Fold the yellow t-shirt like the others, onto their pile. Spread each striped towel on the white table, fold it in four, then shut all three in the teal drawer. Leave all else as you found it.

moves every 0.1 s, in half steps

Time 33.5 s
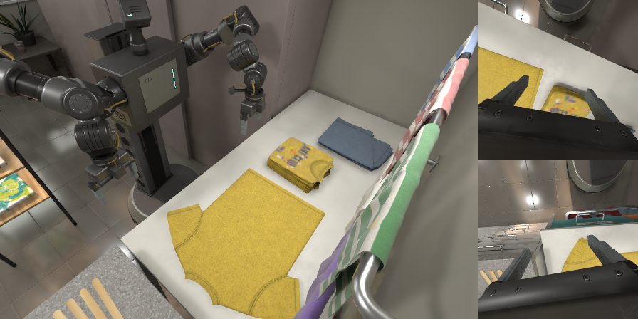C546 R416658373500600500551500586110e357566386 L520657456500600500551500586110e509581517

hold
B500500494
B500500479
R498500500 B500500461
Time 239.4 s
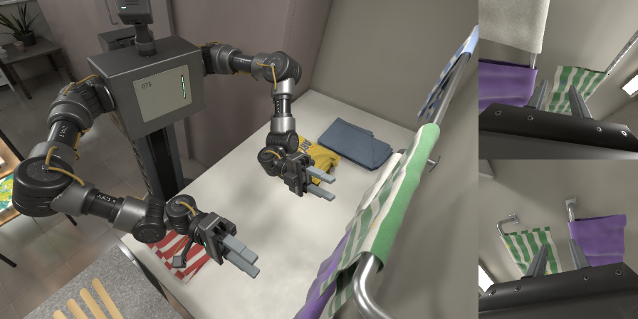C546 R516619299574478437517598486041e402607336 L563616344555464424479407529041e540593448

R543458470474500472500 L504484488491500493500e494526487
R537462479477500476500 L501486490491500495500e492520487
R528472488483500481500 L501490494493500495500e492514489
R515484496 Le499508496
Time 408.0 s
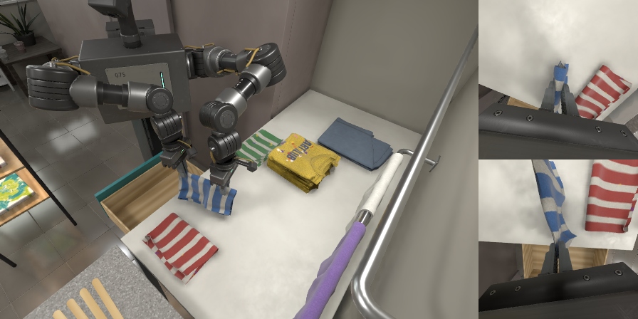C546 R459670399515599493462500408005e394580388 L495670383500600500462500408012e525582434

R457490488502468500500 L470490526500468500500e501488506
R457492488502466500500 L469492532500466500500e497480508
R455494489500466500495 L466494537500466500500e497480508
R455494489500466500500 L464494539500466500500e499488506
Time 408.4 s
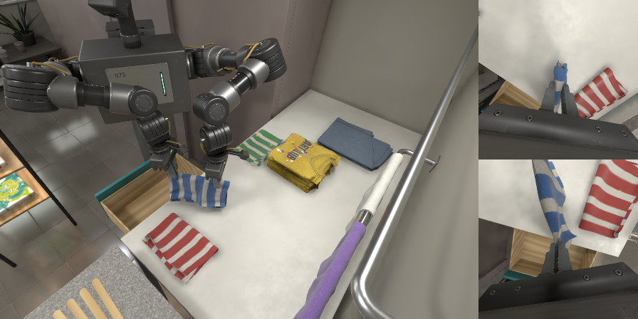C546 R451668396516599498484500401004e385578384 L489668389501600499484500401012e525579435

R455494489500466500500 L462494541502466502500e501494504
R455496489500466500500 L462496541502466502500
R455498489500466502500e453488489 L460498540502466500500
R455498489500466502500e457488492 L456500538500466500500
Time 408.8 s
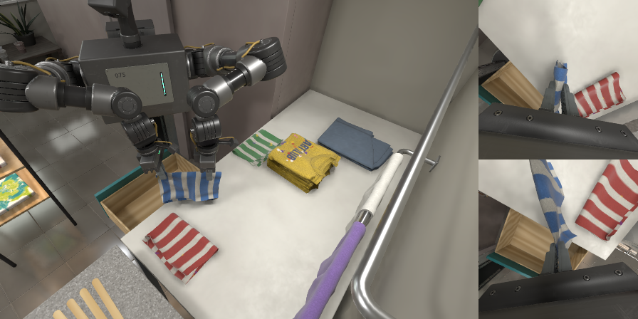C546 R442667394516599501507500400004e376576381 L481668397500600500507500400012e525578436

R457498490500466500500e457492492 L452498535500466500500
R459500492500466500500e459494492 L452500535500466500500
R461502492500466500500 L451502533502466500500
R461504492500466500500 L451504533502466500500
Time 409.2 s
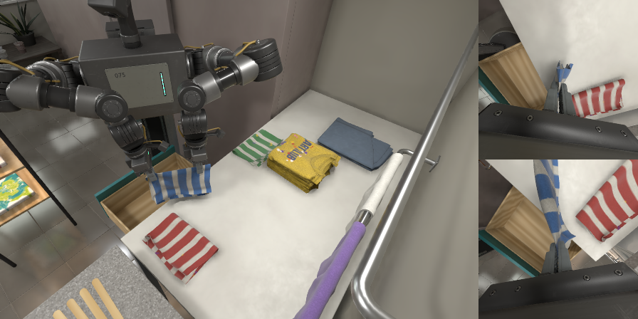C546 R434668392515599504530500405004e368575379 L472668404500600500530500405005e522578433

R463504492500466500500 L449504533500466500500
R463506492500466500500 L447506532500466500500
R465508493500466502500 L442506534500466502500
R465510493500466502500 L440508534502464502500
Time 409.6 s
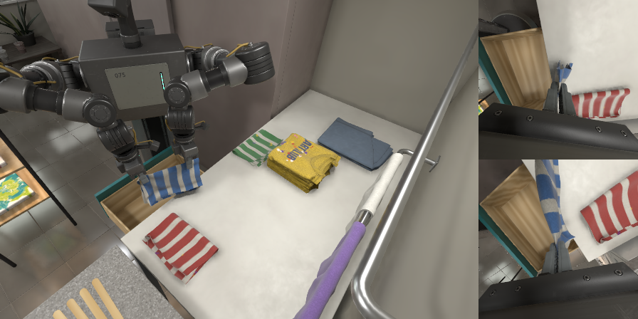C546 R427669391513599508551500414004e361575378 L461669410500600500551500414005e516579429

R465510493500466500500 L440510534502466500500
R467510493502466500500 L438512533500466500500
R467512493502464500500 L436512535500466500500e445502474
R471512494500468500500 L441512530500468500500e447502476
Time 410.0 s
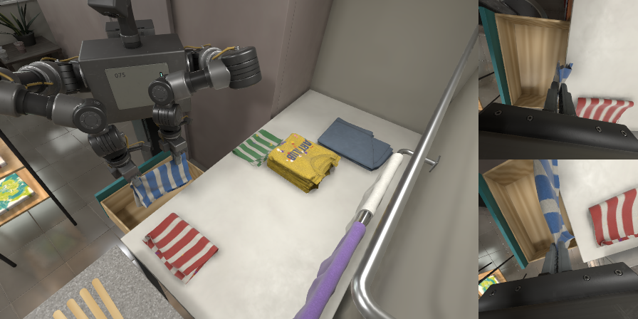C546 R420671389511599511570500428004e356576377 L449671416500600500569500428005e507580424

R476510496500476500500 L454510523500476500500e456502481
R484508498500484500500 L469506516500484502500e471502490
L487502508
hold
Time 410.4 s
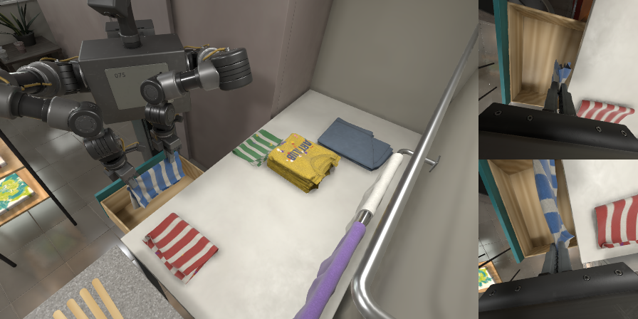C546 R418673389510599512576500435004e354577376 L443673419500600500576500435005e500580421

hold
hold
hold
hold
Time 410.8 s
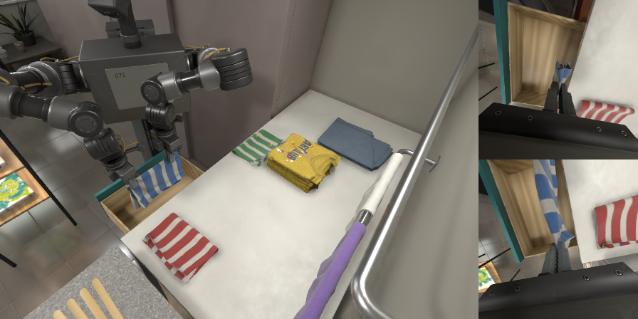C546 R418673389510599512576500435004e354577376 L444673419500600500576500435005e501580421

hold
hold
hold
hold
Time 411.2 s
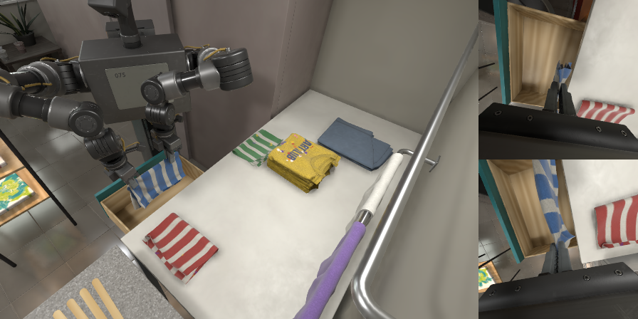C546 R418673389510599512576500435004e354577376 L444673419500600500576500435005e501580421

hold
hold
hold
hold
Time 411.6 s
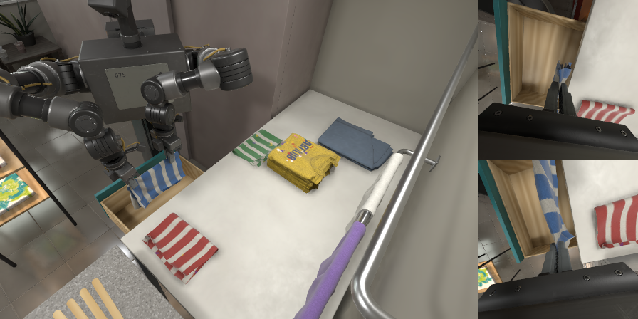C546 R418673389510599512576500435004e354577376 L444673419500600500576500435005e501580421

hold
hold
hold
hold
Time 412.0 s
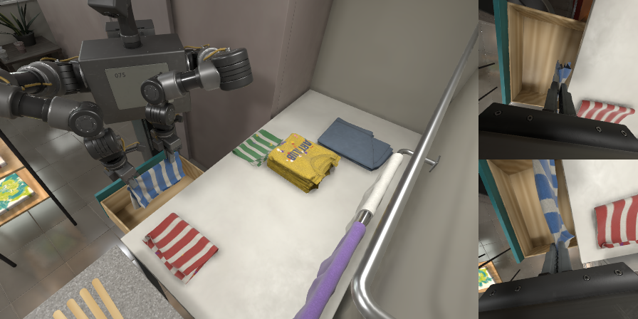C546 R418673389510599512576500435004e354577376 L444673419500600500576500435005e501580421

hold
hold
R500512500 L500512502
R500526502 L498528502
R500546502 L498546500
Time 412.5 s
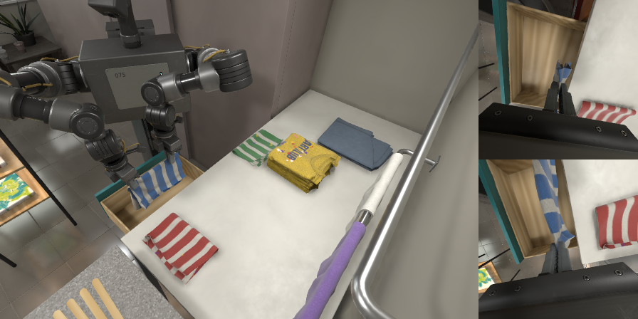C546 R418675389510599512576500435004e355579376 L443675419500600500576500435005e500582420

R498558500e514534488 L500558500
R498566500 L500566500
R500566500498500500500 L500566500
R500564500 L500566500
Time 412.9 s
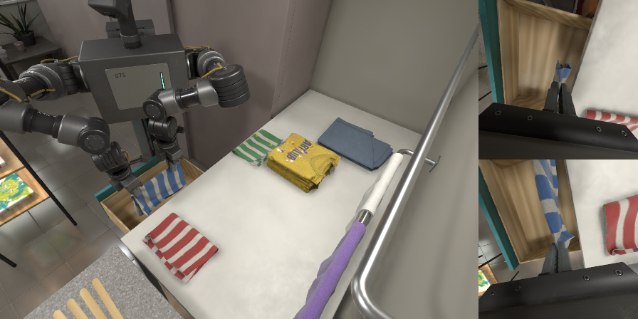C546 R418687389510599512576500435004e358586373 L443687419500600500576500435005e499592417

R500566500 L500566500
R502566498 L502566500
R503566496 L504566499
R505564497 L505564497e495550493
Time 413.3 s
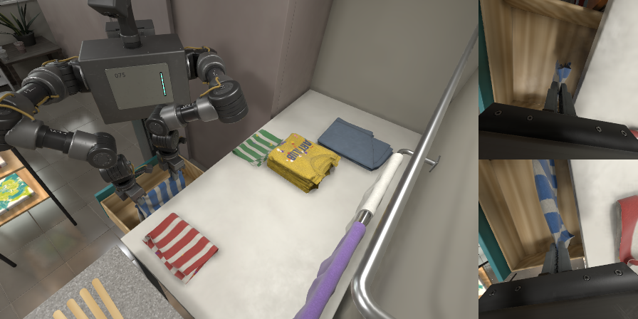C546 R418700389510599512576500435004e360596371 L444700419500600500576500435005e498604414

R505566497 L505564497
R500566500 L500564500
R495566503 L495566505
R488562510 L488564510
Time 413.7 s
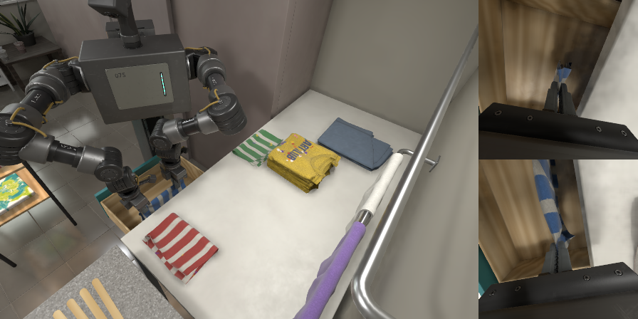C546 R418713388510599512576500435004e363607370 L444713418500600500576500435005e497614413

R481558517 L481558517
R472552524e479558495 L474552524
R465548529 L467548529
R463548531 L465548531
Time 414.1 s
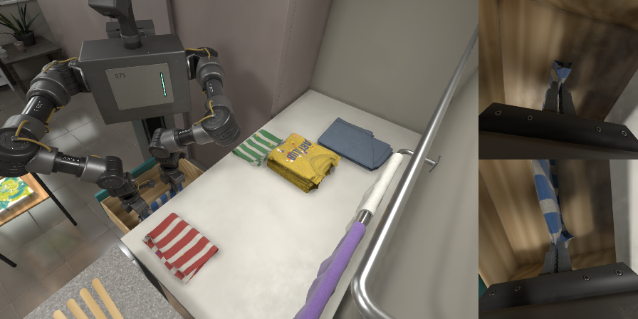C546 R414723393510599512576500435004e360617369 L439724423500600500576500435005e492625412

R465548531 L463548531e452540497
R467548531e469558501 L467548531e453542501
R465548529e465564505 L467548529
R465550529 L465548531e464560509
